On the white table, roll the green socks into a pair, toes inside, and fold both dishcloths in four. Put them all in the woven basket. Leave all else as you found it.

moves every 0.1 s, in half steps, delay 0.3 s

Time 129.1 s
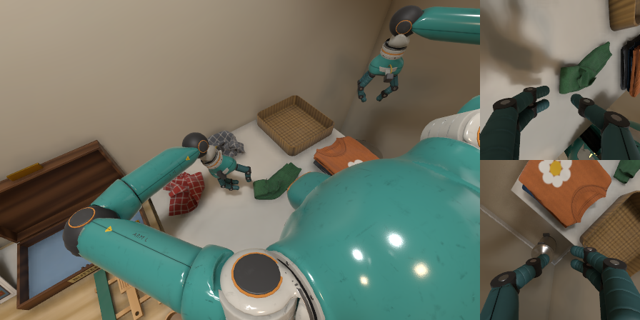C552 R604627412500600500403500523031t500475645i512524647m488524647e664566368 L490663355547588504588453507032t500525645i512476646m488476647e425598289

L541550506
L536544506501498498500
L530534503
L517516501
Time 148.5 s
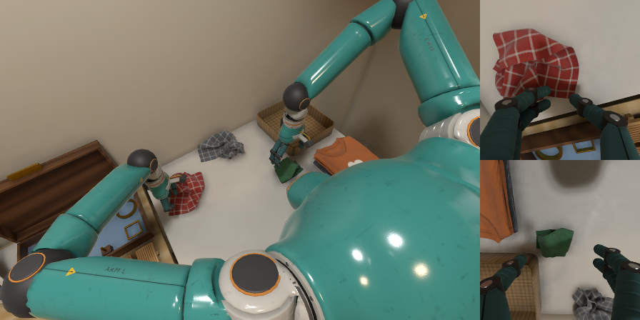C552 R532655373501600500419500441102t500440646i512559647m488559646e587557398 L428669343499600509510509401027t500523645i512478647m488478647e419590266

R500498500
L500500500
R503506502500502500500t500493500i500507500m500507500
R508518509500508500500t500492500i500508500m500508500
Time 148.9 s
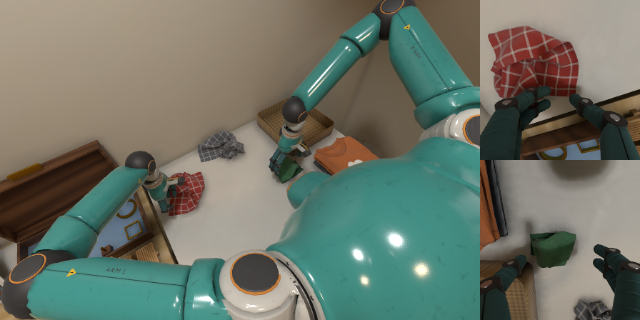C552 R532662373500600500419500441102t500440646i512559647m488559646e586560398 L428669343499600509509509401027t500523645i512478647m488478647e419590266

R513526513500512500500
R515532514500514500500
R511534511500512500500e498514506
R509534507
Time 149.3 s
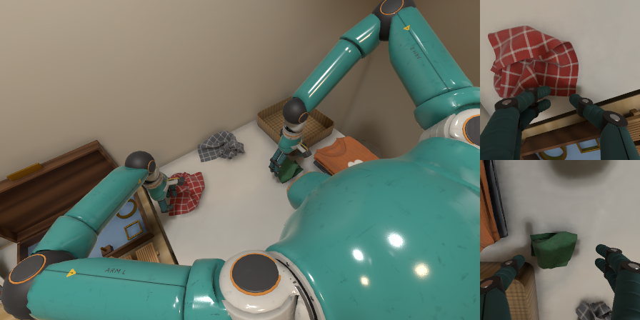C552 R533664374500600500417500445115t500433646i512566647m488566647e587562399 L428669343500600509509509401027t500523645i512478647m488478647e419590266

R505534504
R502532504
R502532501
R502530501
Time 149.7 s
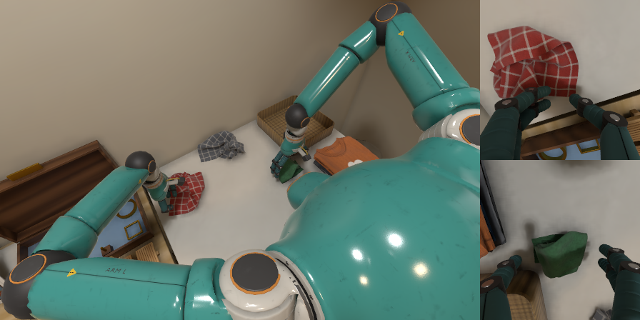C552 R535672376500600500413500450118t500432646i512567647m488567646e586566401 L428669343500600509509509401027t500523645i512478647m488478647e419591266

R502522501
hold
hold
R500500500
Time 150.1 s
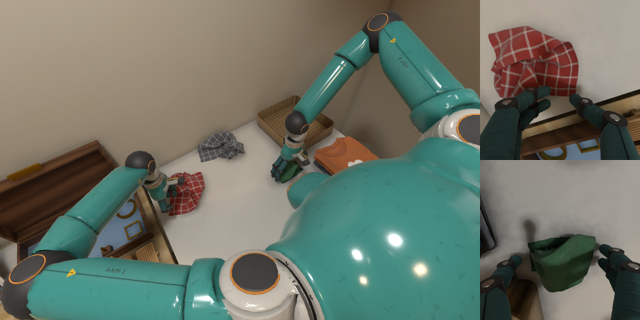C552 R535678377500600500413500450118t500432646i512567647m488567646e585571401 L428669343499600509509509401027t500523645i512478647m488478647e419591266

hold
Rt500508500i500493500m500492500
Rt500513500i500489500m500487500
Ri500489500m500488500
Rt500507500i500489500m500488500
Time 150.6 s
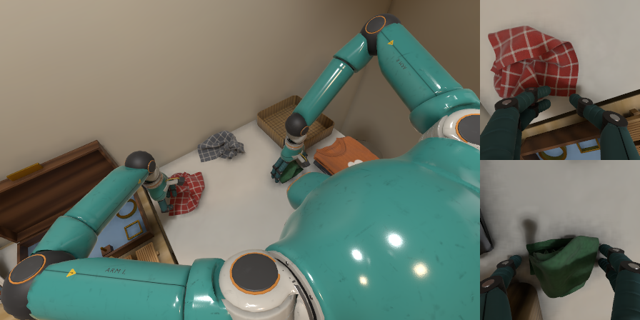C552 R536679377500600500413500450116t500433646i512566647m488566646e585571401 L428669343499600509509509401027t500523645i512478647m488478647e419591266

Rt500504500i500489500m500488500
Rt500504500i500489500m500488500
Rt500505500i500489500m500488500
Rt500507500i500489500m500488500
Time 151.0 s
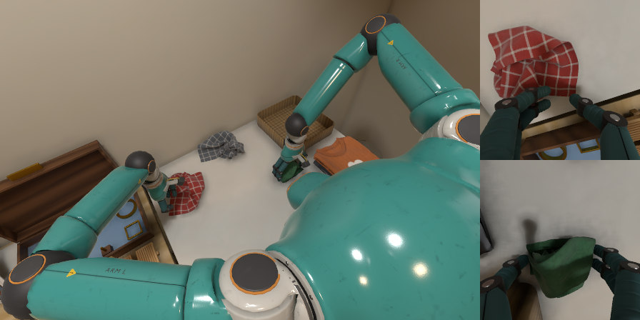C552 R536679377500600500413500450089t500445646i512552647m488551646e585571401 L428669343500600509509509401027t500523645i512478647m488478647e419591266

Rt500509500i500489500m500488500
Rt500509500i500489500m500495500
Rt500509500i500495500m500495500
Rt500509500i500495500
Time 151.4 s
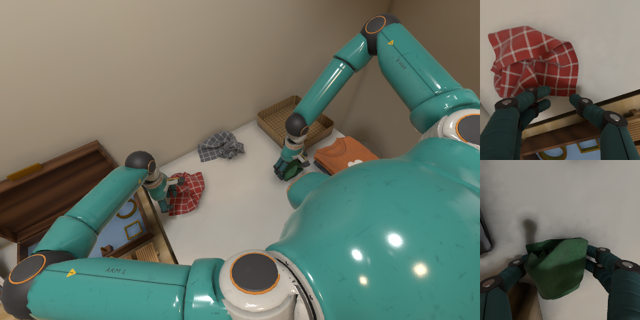C552 R536679377500600500413500450069t500452646i512540647m488537646e585571401 L428669343500600509509509401027t500523645i512478647m488478647e419591266

Rt500503500i500499500m500499500
Rt500503499i500495499m500496499
Rt500506499i500491499m500492499
Rt500508499i500490499m500491499
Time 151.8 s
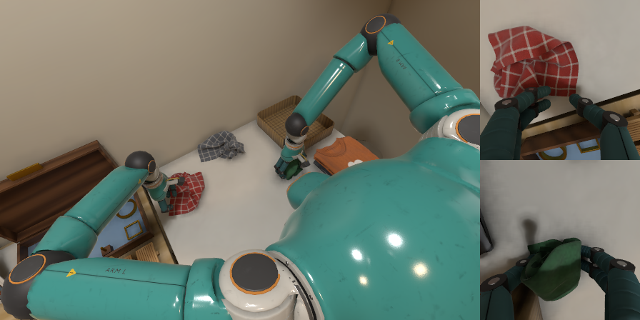C552 R536679377500600500413500450055t500461646i512533647m488533647e585571401 L428669343499600509509509401027t500523645i512478647m488478647e419591266

Rt500508499i500492499m500492499
Rt500507499i500493499m500493499
Rt500504500m500495500
Rt500501500
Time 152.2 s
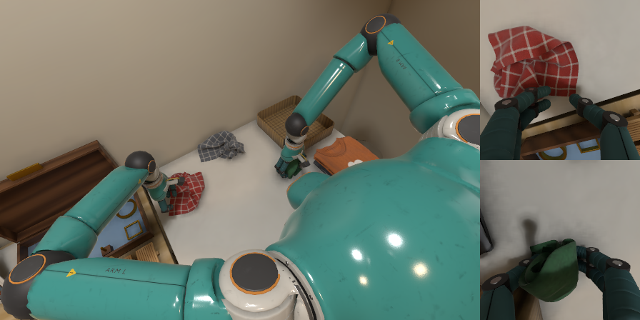C552 R536679377500600500413500450040t500467645i512525646m488526646e585571401 L428669343499600509509509401027t500523645i512478647m488478647e419591266

Ri500499501
hold
Rt500500501m500500501
Rt500500501
hold
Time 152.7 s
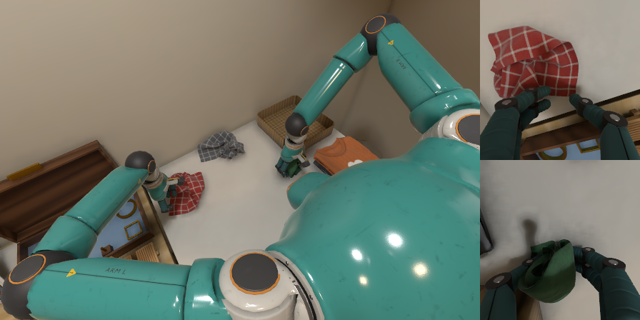C552 R536679377500600500413500450034t500470645i512521646m488522646e585571401 L428669343499600509509509401027t500523645i512478647m488478647e419591266

R498490499m500499500
R498470499i500499500
R497452500
R499442502e516456490
R501432506500506500500
R504422511501516498500m500499500
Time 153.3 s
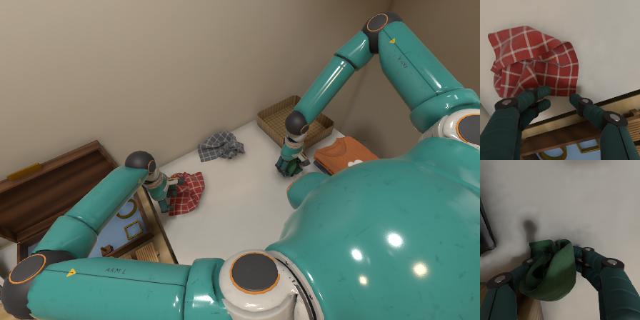C552 R535675377500600500413500450034t500470646i512521646m488521647e587567401 L428669343500600509509509401027t500523645i512478647m488478647e419591266

R508416519500524500500
R512414527500530500500t500497500i500512500m500511500
R519426538498536499500
R526446554498546499500e554474486
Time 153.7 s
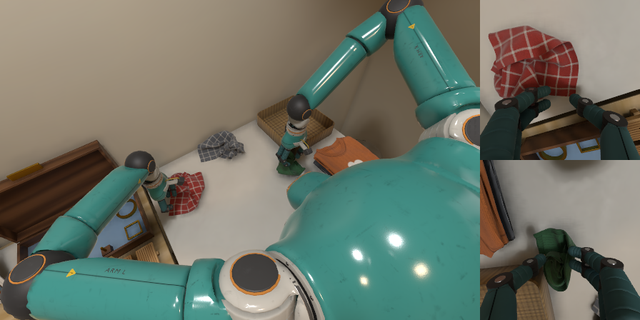C552 R536659378500600500410500457033t500470646i512520646m488521646e595556398 L428669343500600509509509401027t500523645i512478647m488478647e419591266

R534464570501554498500
R541480580501558498500
R547494585500562500500
R551498591501562498500
